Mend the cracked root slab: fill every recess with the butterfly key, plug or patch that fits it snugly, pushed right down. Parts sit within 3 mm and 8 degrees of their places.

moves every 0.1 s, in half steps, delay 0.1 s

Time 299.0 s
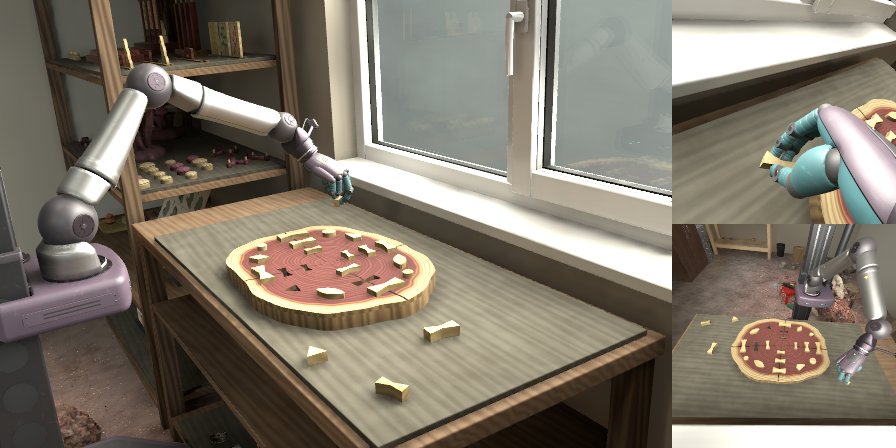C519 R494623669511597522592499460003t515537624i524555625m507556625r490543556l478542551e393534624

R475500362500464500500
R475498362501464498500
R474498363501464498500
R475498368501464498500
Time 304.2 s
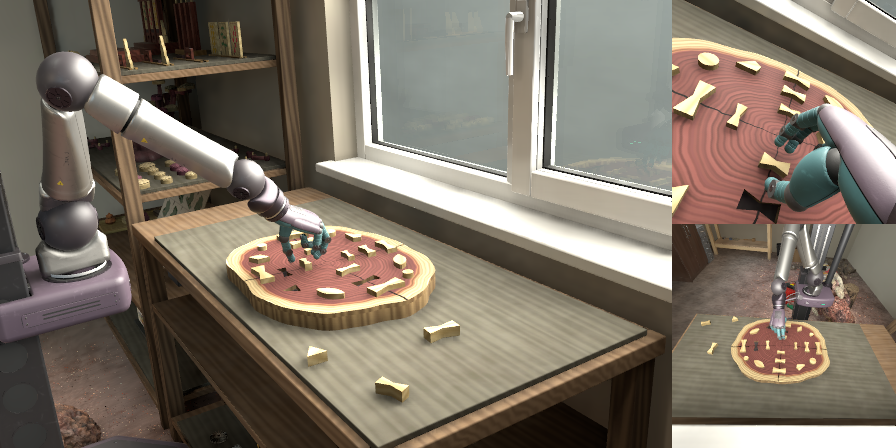C519 R475627587496598519593497536037t515520624i524573626m507573625r490541561l478539555e386526540

R469500493469500493500r500501503
R477504494477500494500r500500502l501500502
R487506495
R492510497r500499501l500500502
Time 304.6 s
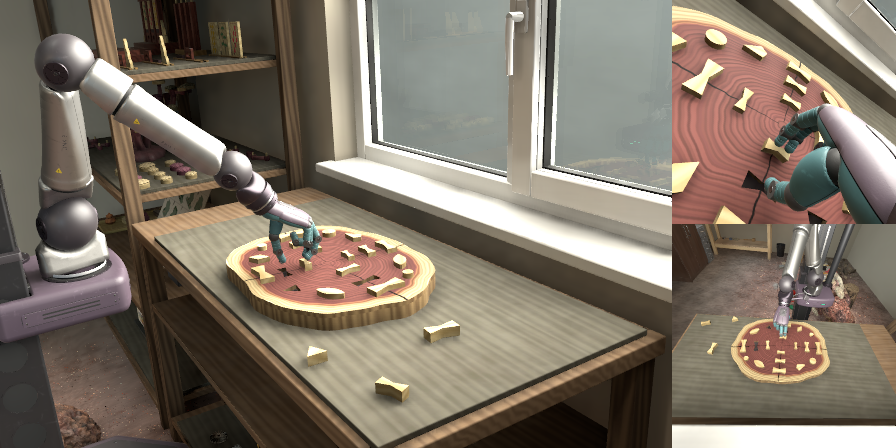C519 R471627585500600502593499537038t515520624i524573626m507573625r490541564l479539558e381519553

R498514499r500499501
R498520499m499500500r500499501l500500501
R497528501
R497536501
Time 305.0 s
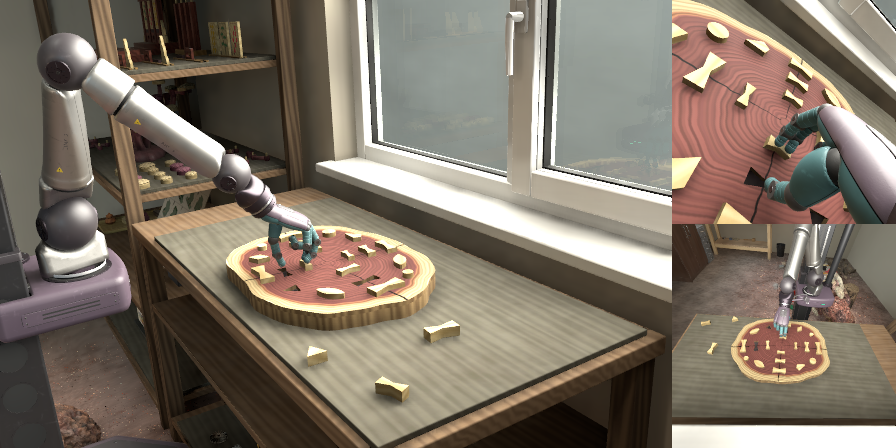C519 R471629585501600501593499537037t515520624i524573626m506573625r490540566l478539559e382519555

R497534501i500501500
R494534498499500504500
Ri500504501
R492532497497500508500i500505502m501505502
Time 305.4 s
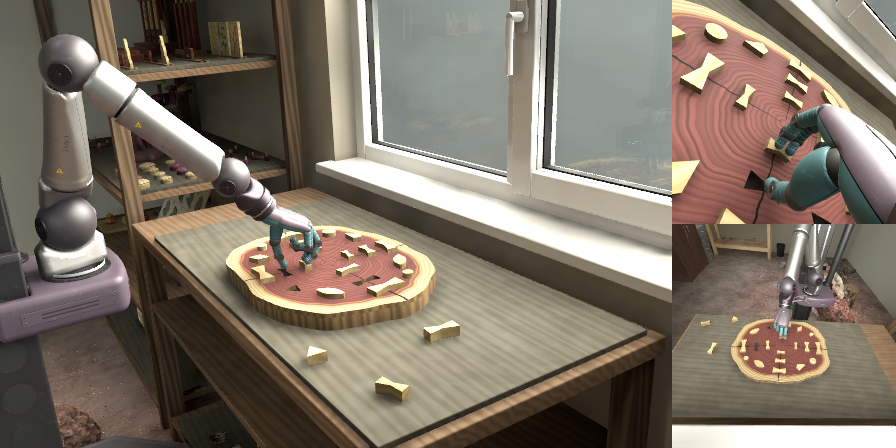C519 R472630585504600502593496536034t515520624i524569623m506570623r490540566l478539559e384520553

Ri500506503m501505503
R492530497i500507503m501506503
Ri499508503m501507503
R492520497t500499500i499511503m501510503
R492500497i499512503m501510503
R494486492i499512503m501510503
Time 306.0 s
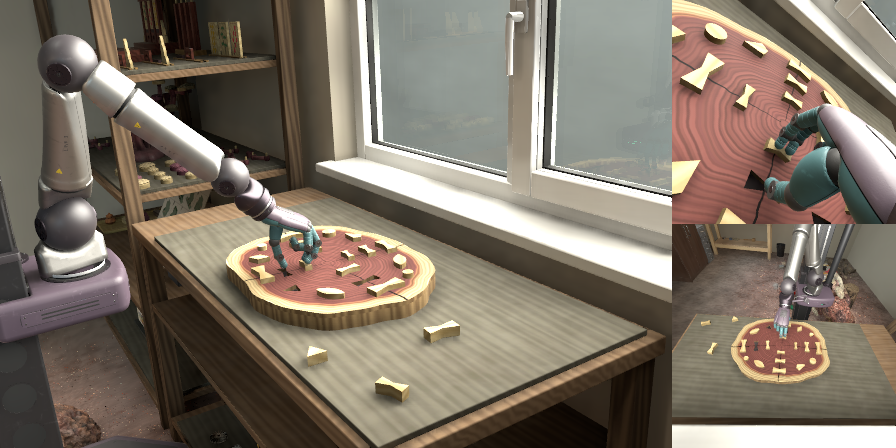C519 R471630585504600502593496536035t515520624i523570624m506571624r490540566l478539559e383520553

R501480485498502506500i500511502m501508503
R507478469499504504500
R512480447499508502500i501496499m499497499
R518486419499512502500i501493498m499494498
